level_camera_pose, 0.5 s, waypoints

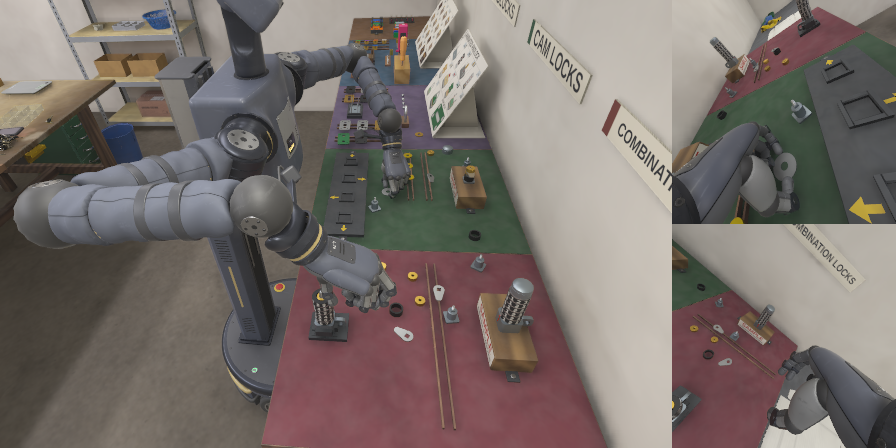R 3 480 374, 0 100 0, 100 0 -3, 48, tips 15 15 124, 24 79 126, 6 79 125, -10 40 66, -21 39 59. L 128 757 999, -8 100 -2, -22 0 98, 21, tips 16 -21 107, 17 -70 108, 6 -43 71, -10 -40 63, -21 -39 57. Camera 753, -3 66 75, 100 5 0
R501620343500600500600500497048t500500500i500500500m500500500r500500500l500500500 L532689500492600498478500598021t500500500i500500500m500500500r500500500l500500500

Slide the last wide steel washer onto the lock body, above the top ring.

R501620343500600500600500497049m500501500 L532689500492600498478500598006t501491497i502509497m500500494r500500495l500499496
